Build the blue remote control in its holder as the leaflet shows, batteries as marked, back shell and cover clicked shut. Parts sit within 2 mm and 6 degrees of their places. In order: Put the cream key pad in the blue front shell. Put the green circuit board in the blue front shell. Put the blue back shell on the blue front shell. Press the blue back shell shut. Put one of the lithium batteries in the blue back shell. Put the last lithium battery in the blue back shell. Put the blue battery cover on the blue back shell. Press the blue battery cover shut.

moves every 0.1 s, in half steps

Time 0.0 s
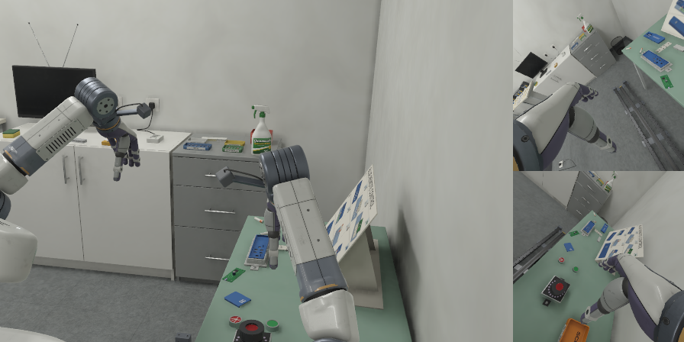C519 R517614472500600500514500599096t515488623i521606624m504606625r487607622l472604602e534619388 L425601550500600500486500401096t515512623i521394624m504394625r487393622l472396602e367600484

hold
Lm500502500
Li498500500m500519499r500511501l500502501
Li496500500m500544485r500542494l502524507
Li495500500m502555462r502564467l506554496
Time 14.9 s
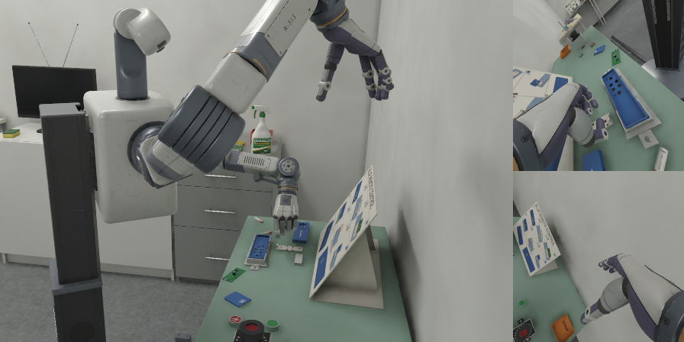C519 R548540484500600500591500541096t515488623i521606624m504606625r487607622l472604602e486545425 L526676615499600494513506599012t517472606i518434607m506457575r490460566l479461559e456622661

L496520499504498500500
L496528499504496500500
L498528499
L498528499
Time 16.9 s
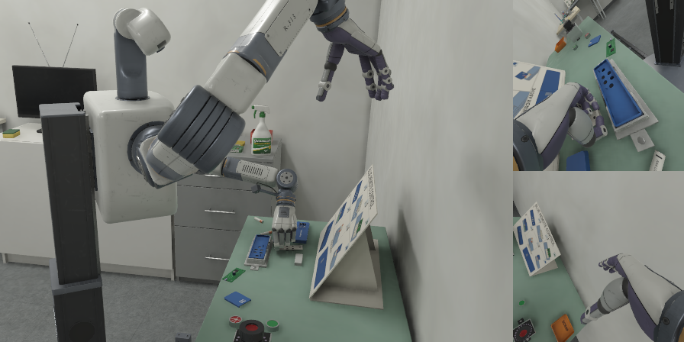C519 R548540484500600500591500541096t515488623i521606624m504606625r487607622l472604602e486545425 L525686615500600496511504599004t518468606i518440608m506457574r490460566l479461559e455625658

L503500499t500497499i501504499
L510498495m500500497r500500497
L519498490m500500497r500500497l501499498
L526498489t500497499i500503499m500500497l501499498
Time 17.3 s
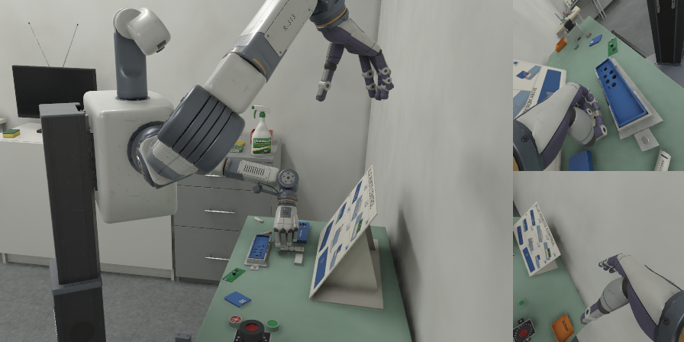C519 R548540484500600500591500541096t515488623i521606624m504606625r487607622l472604602e486545425 L527686614500600496511504599003t518467606i519442608m506457570r490460562l479460556e456625657

L527500487m500500497r500499498l500499498
L524500488r500499498
L519502490m500499498l500500499
L511502494t500498499
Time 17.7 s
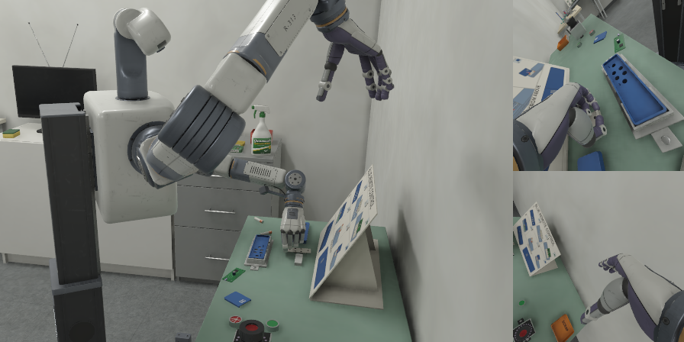C519 R548540484500600500591500541096t515488623i521606624m504606625r487607622l472604602e486545425 L532686612499600496511504599002t518467606i518441608m506457568r490459560l478459554e461625653

L505502498t500499500i500501500m500500501r500500501
Lt500501500i500499500l500500501
Lt500504500i500497500
Lt500505500i500495499
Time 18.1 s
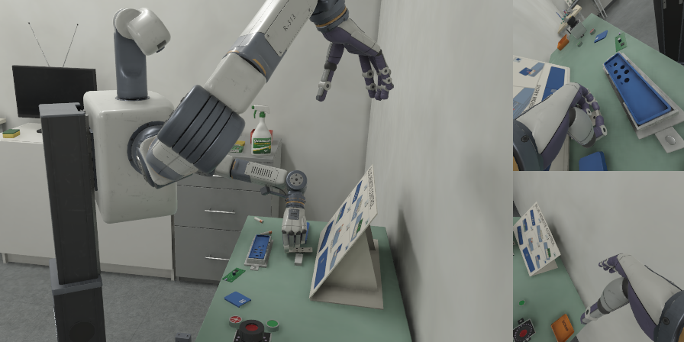C519 R548540484500600500591500541096t515488623i521606624m504606625r487607622l472604602e486545425 L533686611500600496511504599004t518468606i518440608m506457568r490459560l478459554e462625653

hold
Li499497500
Lt500501500
hold
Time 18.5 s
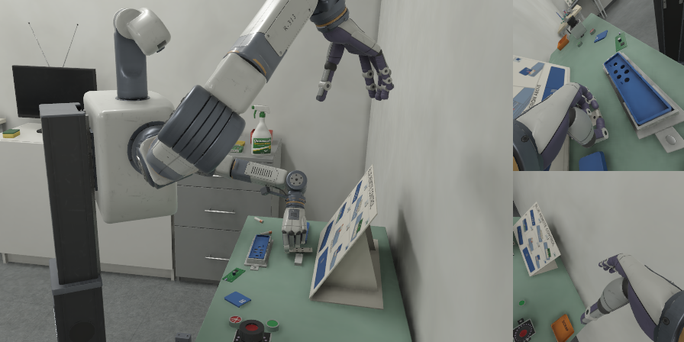C519 R548540484500600500591500541096t515488623i521606624m504606625r487607622l472604602e486545425 L533686611500600496511504599010t518472606i518436608m506457568r490459561l478459555e462625653

hold
L500486500
L500472500500496500500t500496500i500502500m500500506r500501506l501502505
L499466502500476500500t500498500i500503499m500500505r500500505l501501504e478490528
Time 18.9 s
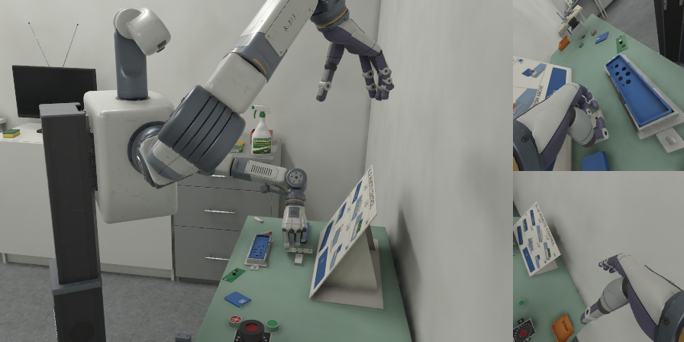C519 R548540484500600500591500541096t515488623i521606624m504606625r487607622l472604602e486545425 L533684611500600496510504599010t518472606i518436608m506457569r490460562l478460556e461624654

L499472502500454500500t500497500i500502500m500500505r500500504l501501504
L499480502498436499500i500502499m500500501l500500501
L499488502496426499500i500501500m500500501
L499494504496424499500t500499499i500502499
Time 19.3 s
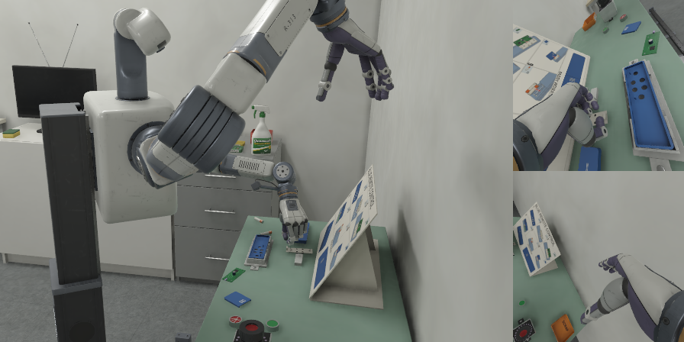C519 R548540484500600500591500541096t515488623i521606624m504606625r487607622l472604602e486545425 L533679611502600496468504595006t518469606i518438607m506457574r490460566l479461559e451625661

L499496502498424499500t500501500i500500501
L500496500498422499500t500500501
L498498499497422497500t500500501
L498498499497424497500
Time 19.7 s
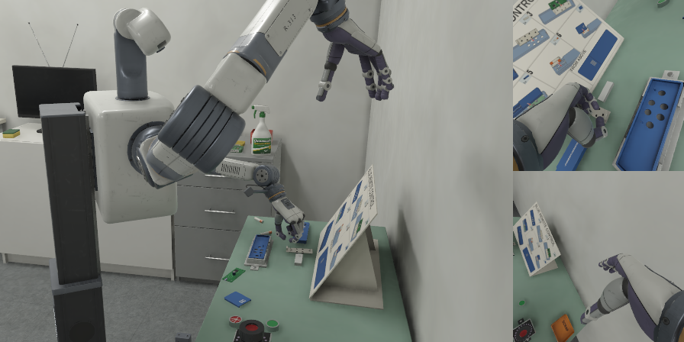C519 R548540484500600500591500541096t515488623i521606624m504606625r487607622l472604602e486545425 L533679612505600496423506564006t517469607i518438608m506457574r490460566l479461559e440627666

L500498500499424497500
L502500501499428497500
L502500501499434497500
L501502503501450498500
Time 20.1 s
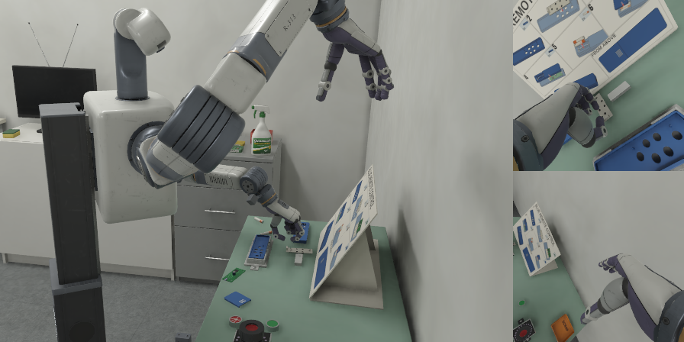C519 R548540484500600500591500541096t515488623i521606624m504606625r487607622l472604602e486545425 L533678612508600498402509518006t517468607i518438608m506457574r490460566l479461559e434636660

L501502503501470498500
L499502502500486500500
hold
L500500500502498501500
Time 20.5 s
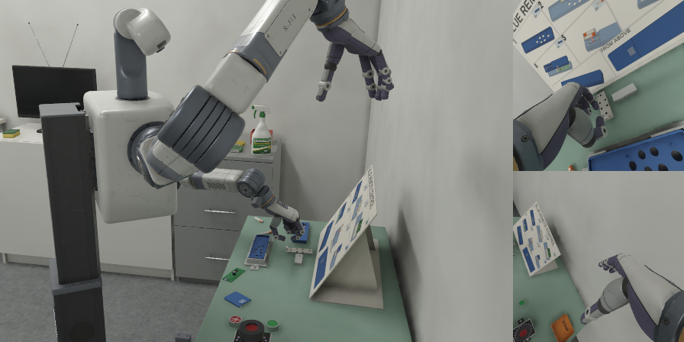C519 R548540484500600500591500541096t515488623i521606624m504606625r487607622l472604602e486545425 L533678612509600499401509504006t517468607i518438608m506457574r490460566l479461559e433639657

hold
hold
L501516498499496502500
L501528498499492502500
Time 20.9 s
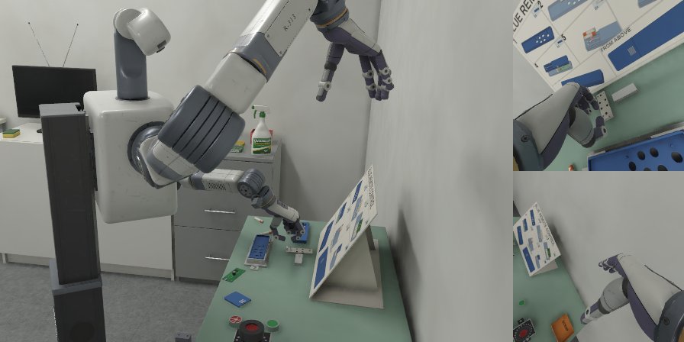C519 R548540484500600500591500541096t515488623i521606624m504606625r487607622l472604602e486545425 L533679612509600500400509502006t517468607i518438608m506457574r490460566l479461559e434639657

L499532497
L501526498
L500522500
L499516502
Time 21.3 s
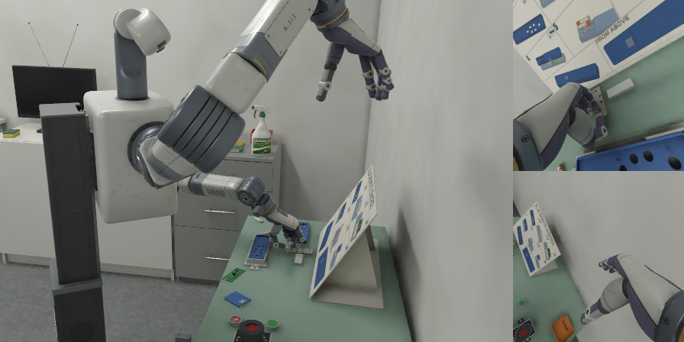C519 R548540484500600500591500541096t515488623i521606624m504606625r487607622l472604602e486545425 L533685612508600500400508500006t517468607i518438608m506457574r490460566l479461559e433642654

L500510500
hold
L500502500500498500500
Lt500495500i501506500
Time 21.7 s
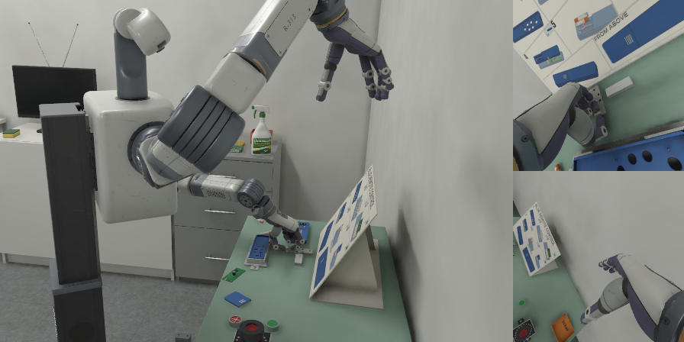C519 R548540484500600500591500541096t515488623i521606624m504606625r487607622l472604602e486545425 L533686612508600500400508500006t517468607i518438608m506457574r490460566l479461559e433642654

hold
hold
Li500505500
Lt500503500i500505500
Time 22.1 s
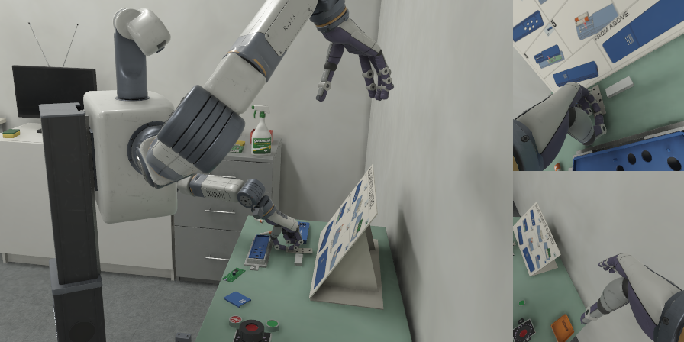C519 R548540484500600500591500541096t515488623i521606624m504606625r487607622l472604602e486545425 L533686612508600500400508499000t517464607i519444608m506457574r490460566l479461559e433642654

Lt500503499i500501499
Lt500500498i500501498m500500499r500500499l500500499
Li500500499m500500497r500500497l500500498
Lt500497500i500501500l501500497
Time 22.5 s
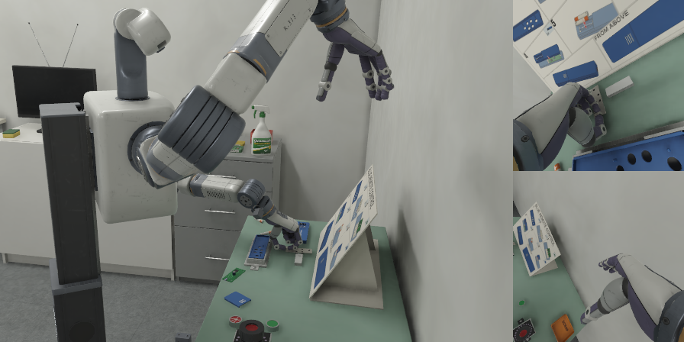C519 R548540484500600500591500541096t515488623i521606624m504606625r487607622l472604602e486545425 L533686612508600500400508499000t517466606i519447607m506457573r490460565l479461559e433642654

Lt500498500m500500497r500500497
L500498500i500501500m500500497r500499498l500499498
L500496500i500502499
L500492500t500498499m500499498r500499499l500499499
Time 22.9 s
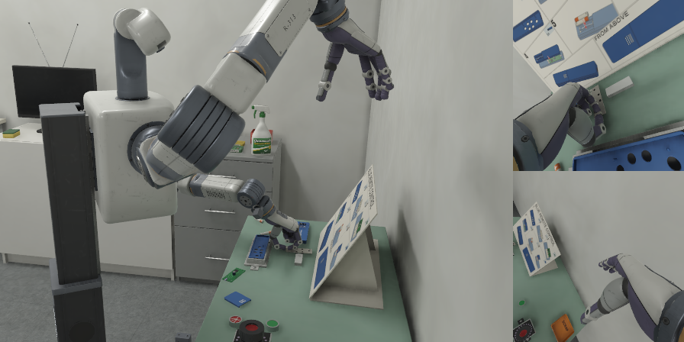C519 R548540484500600500591500541096t515488623i521606624m504606625r487607622l472604602e486545425 L533686612508600500400508499000t517464606i519447607m506457569r490459562l479460556e433642654

L500486500
L500480500i500502500
L500476500
L500476500
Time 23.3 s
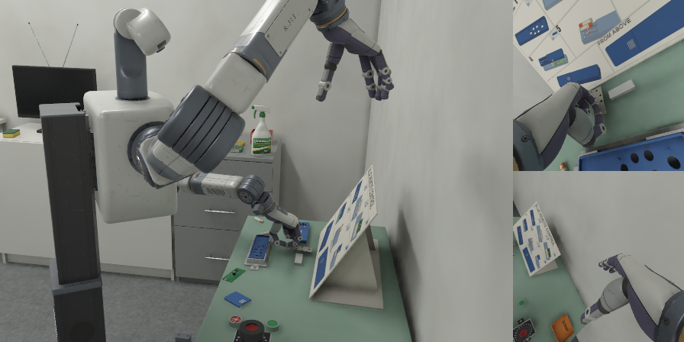C519 R548540484500600500591500541096t515488623i521606624m504606625r487607622l472604602e486545425 L533682612508600500400508499000t517464606i519447608m506456568r490459561l479460555e433641655

L500484500
L500494500
hold
hold
L494496500500506500500
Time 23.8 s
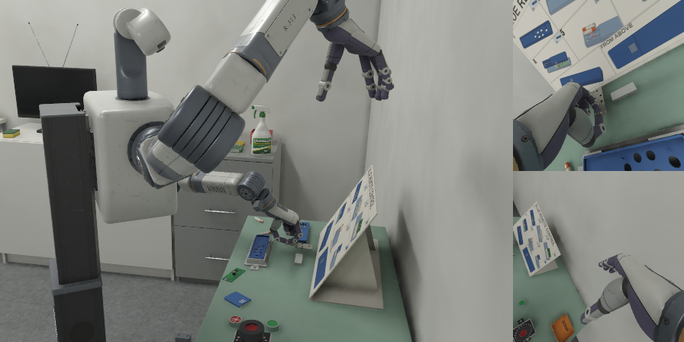C519 R548540484500600500591500541096t515488623i521606624m504606625r487607622l472604602e486545425 L533680612508600500400508499000t517464606i519447608m506456568r490459561l479460555e434641655

L487492499501514498500e491482522
L479488498499530497500
L475488499497546497500
L468490498497558497500
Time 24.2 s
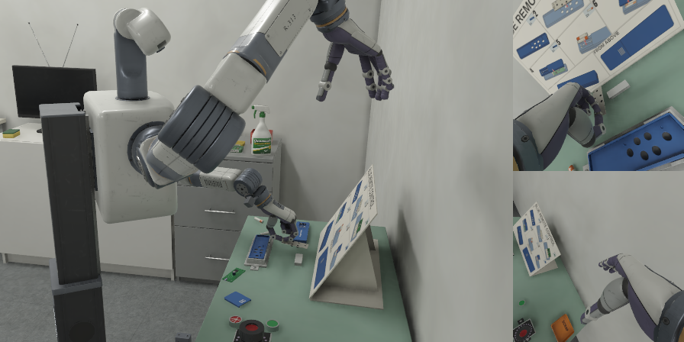C519 R548540484500600500591500541096t515488623i521606624m504606625r487607622l472604602e486545425 L529678611510600498402510519000t517464606i519447608m506456568r490459561l479460555e431635662

L468490500497566497500
L466490500496572499500
L470492501496572499500
L472494500496570499500i501503498
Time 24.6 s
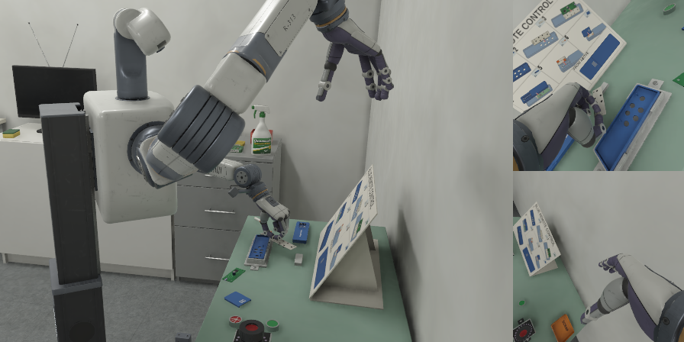C519 R548540484500600500591500541096t515488623i521606624m504606625r487607622l472604602e486545425 L522676611509599492423512563000t517464606i519447608m506456568r490459561l479460555e430623672

L473494498494570498500
L473496498494572500500
L473496498494572500500
L473500498496570500500
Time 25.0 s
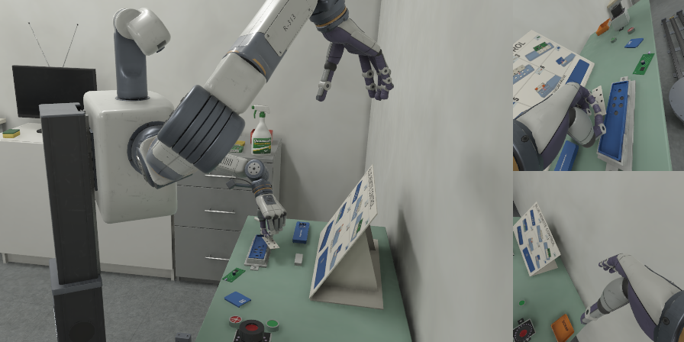C519 R548540484500600500591500541096t515488623i521606624m504606625r487607622l472604602e486545425 L516676611504599485464515592000t517464606i520448607m506456568r490459561l479460555e434620672

L475504497496564500500
L482510497496552500500
L487514499497536501500
L494518500499520502500
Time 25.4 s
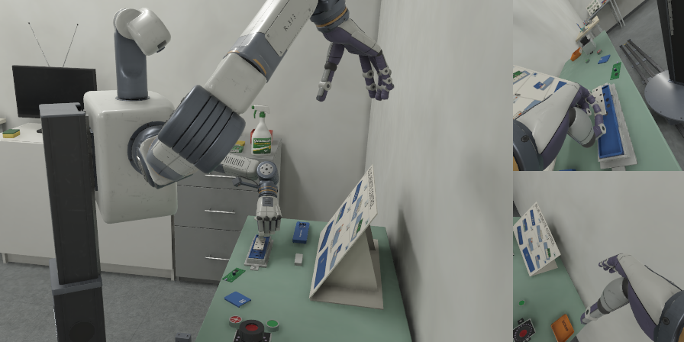C519 R548540484500600500591500541096t515488623i521606624m504606625r487607622l472604602e486545425 L512677610498598482500518598000t517464606i520448607m506456568r490459561l479460555e441622668

L498516499
L500512500
hold
hold
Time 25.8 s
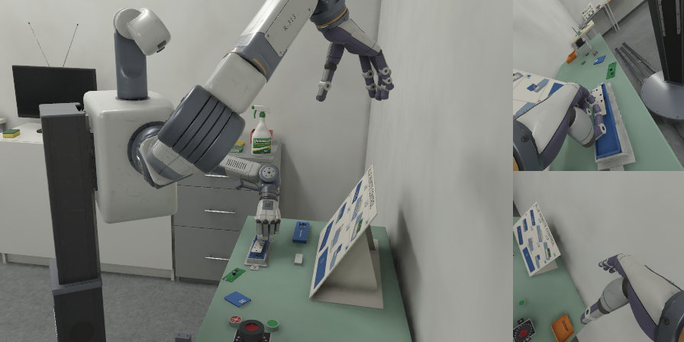C519 R548540484500600500591500541096t515488623i521606624m504606625r487607622l472604602e486545425 L512680610496598482503518598000t517464606i520448607m506456568r490459561l479460555e442623667

hold
L500500500506496502500
L503502499507494503500
L503504499506496502500
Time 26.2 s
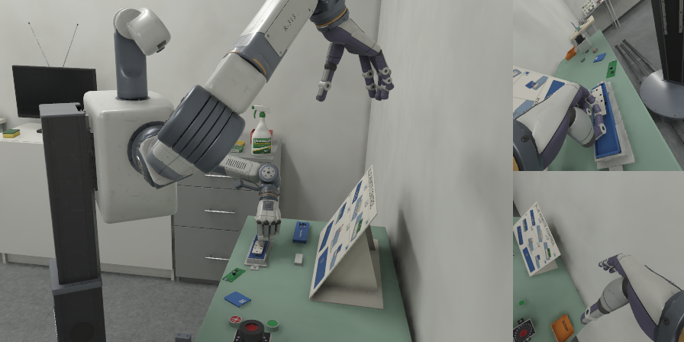C519 R548540484500600500591500541096t515488623i521606624m504606625r487607622l472604602e486545425 L512680610496599485501515599000t517464606i520448607m506456568r490459561l479460555e442623667

L500506500t501497500i500502499
L500510500
L500512500
L500510500
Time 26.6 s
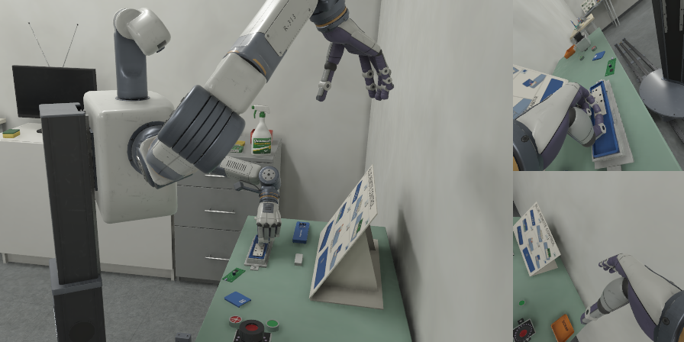C519 R548540484500600500591500541096t515488623i521606624m504606625r487607622l472604602e486545425 L512682610495599486500514599000t517464607i519448608m506456568r490459561l479460555e443623667

L500508500t501498499i500502499
Lt500499500i500501500
L500502500t500501500i500499500
Lt500504500i500497500
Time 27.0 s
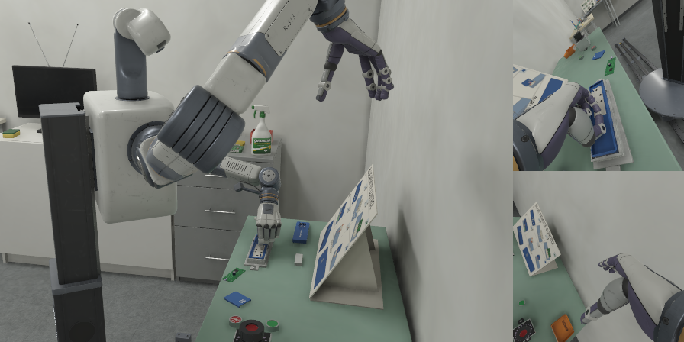C519 R548540484500600500591500541096t515488623i521606624m504606625r487607622l472604602e486545425 L512683610495599486500514599000t517464606i519447608m506456568r490459561l479460555e443624667

Lt500506501i500495500
hold
Lt500504501
hold
hold
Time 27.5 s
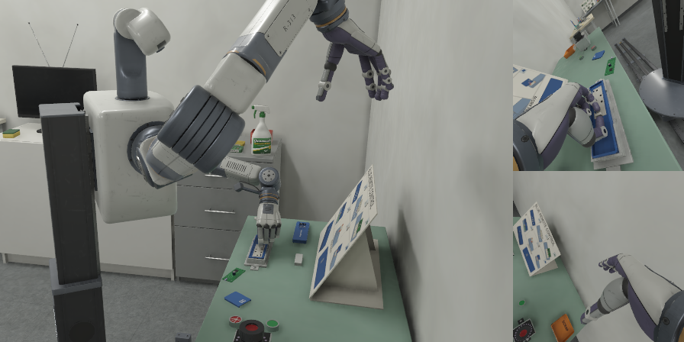C519 R548540484500600500591500541096t515488623i521606624m504606625r487607622l472604602e486545425 L512683610495599486500514599005t517469606i519442608m506456568r490459561l479460555e443624667

Lt500502501
Lt500503501
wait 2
L500490500
L499478497499502502500t500505502i499495500m500500502r500500501l500500501
